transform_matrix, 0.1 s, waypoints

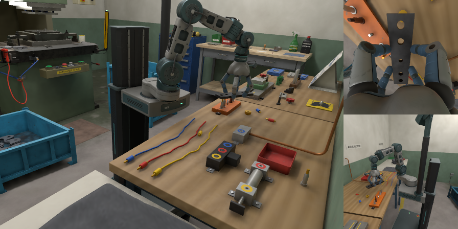R 399 241 129, -1 0 -100, 44 -90 0, 69, tips 0 -44 157, 44 0 157, 0 44 157, -44 0 157. Base. Camera 1023 -812 492, -66 65 -39, 68 73 5
matrix: 0.897 0.441 -0.006 0.399 0.441 -0.897 0.000 0.241 -0.005 -0.003 -1.000 0.129; gripper: 0.069; thumb: 0.000 -0.044 0.157; index: 0.044 0.000 0.157; middle: 0.000 0.044 0.157; ring: -0.044 0.000 0.157
base: 0.000 0.000 0.000

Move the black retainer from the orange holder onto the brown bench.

matrix: 0.955 0.295 -0.001 0.423 0.295 -0.955 0.003 0.216 0.000 -0.003 -1.000 0.130; gripper: 0.054; thumb: 0.000 -0.020 0.148; index: 0.007 0.000 0.141; middle: 0.000 0.007 0.142; ring: -0.007 0.000 0.142
